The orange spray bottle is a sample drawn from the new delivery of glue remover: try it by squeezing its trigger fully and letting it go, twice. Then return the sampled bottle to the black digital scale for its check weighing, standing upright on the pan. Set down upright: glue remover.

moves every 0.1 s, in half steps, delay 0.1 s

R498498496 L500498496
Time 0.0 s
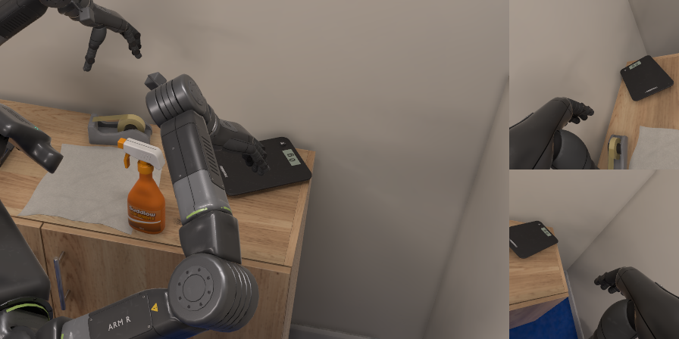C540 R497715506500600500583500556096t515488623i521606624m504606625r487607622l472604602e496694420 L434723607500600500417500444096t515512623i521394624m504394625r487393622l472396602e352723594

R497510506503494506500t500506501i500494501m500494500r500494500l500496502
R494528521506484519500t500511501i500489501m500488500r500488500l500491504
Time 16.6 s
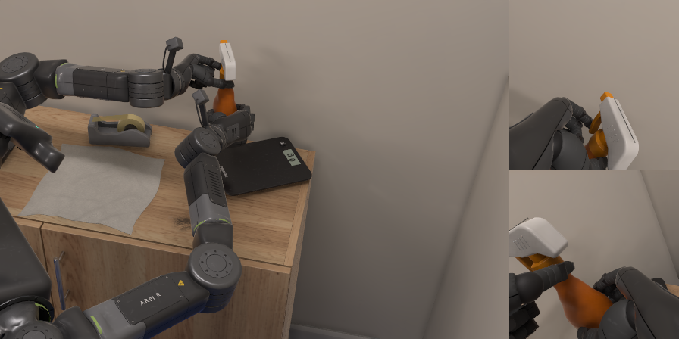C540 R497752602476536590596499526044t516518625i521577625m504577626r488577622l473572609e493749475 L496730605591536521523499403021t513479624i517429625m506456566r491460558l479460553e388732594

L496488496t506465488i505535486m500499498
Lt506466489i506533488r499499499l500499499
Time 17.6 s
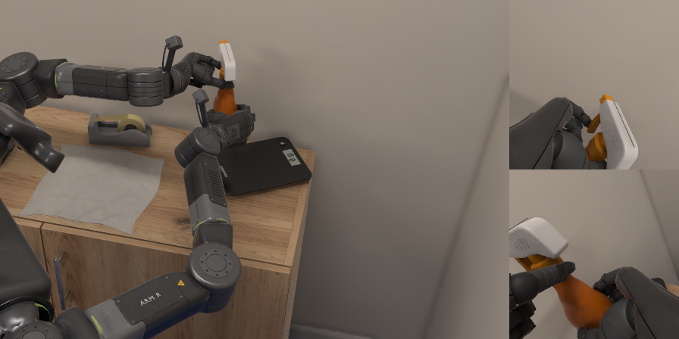C540 R497752602476536590597500526044t516518625i521577625m505577626r488577622l473572609e493749475 L496729605591536521523499403033t509486624i513421625m506455563r490459556l478458551e387732594

L496496500t503497499i501504499
L498496500t505501500i502501500m500501503r500501502l500501501
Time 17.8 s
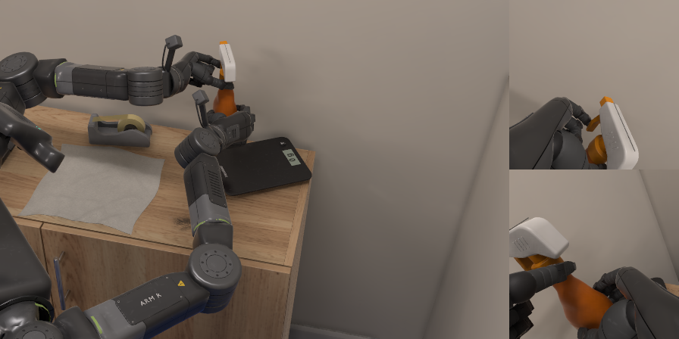C540 R497752602476536590597500526044t516518625i521577625m505577626r488577622l473572609e493749475 L496728606591536521523499403035t509487624i513419625m506455563r490459556l478458551e387732594

L498496500t507506500i502495500m500501506r500501503l501503503
Lt508510500i502489500m500500506r500501507l501502505
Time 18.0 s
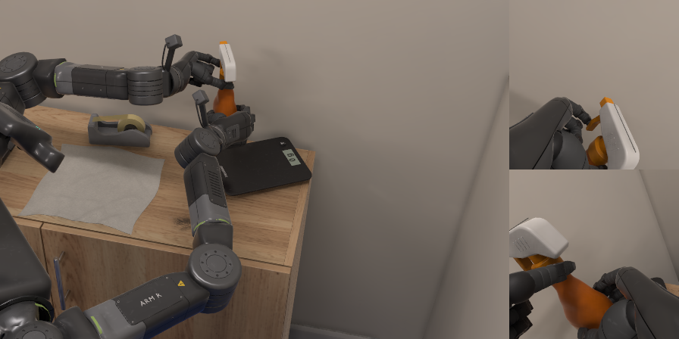C540 R497752602476536590597500526044t515518625i521577625m504577626r488577622l473572609e493749475 L496728606591536521523499403040t512491624i514417625m506456566r491460558l478460553e387732595

Lt506510500i502489500m500500506l500501503
Li500495500m500500505l500500502
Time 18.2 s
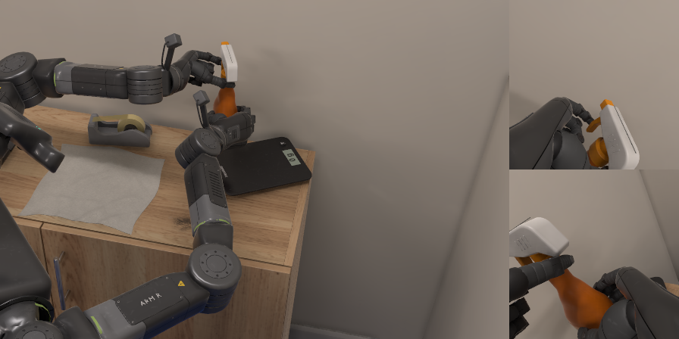C540 R497753602475536590597500526044t516518625i521577625m504577626r487577622l473572609e493749475 L496728606591536521523499403050t515496624i516408625m506456570r491460563l479461556e387732595

Lt504505500i500501500m500501504r500500502l500500502
Li499503500r500500502
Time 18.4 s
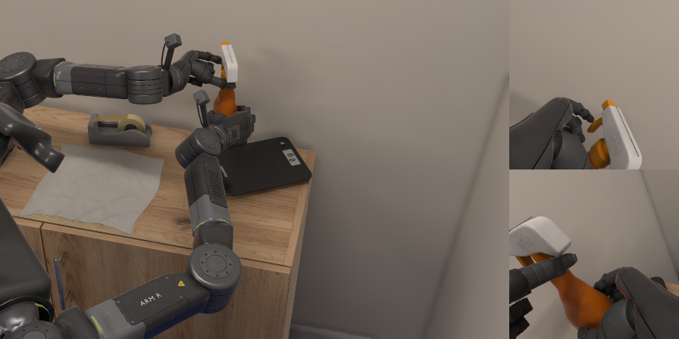C540 R497752602475536590596500526044t516518625i521577625m504577626r487577622l473572609e493749475 L496728606591536521523499403052t516499624i515408625m506456573r490460564l478461557e386732595

L494496495t502506500i499498500l500500502
L479496492i500497500m500500501r500500502
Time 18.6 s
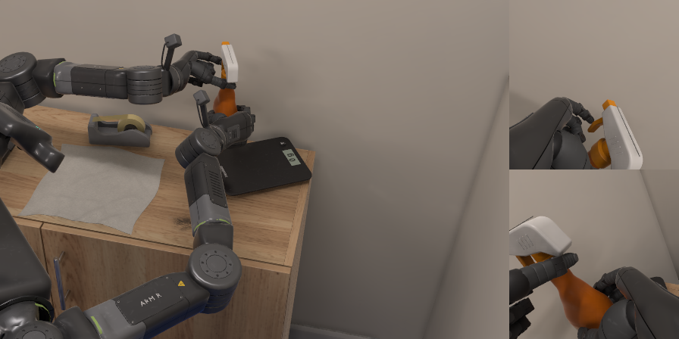C540 R497752602475535590596501526044t516518625i521577625m504577626r487577622l473572609e493749475 L495728606591536521523499403053t517501624i515408625m506457574r491460565l478461558e386732595

L459492488t501505500l501500502e469498507
L439486486t500501500e453496509
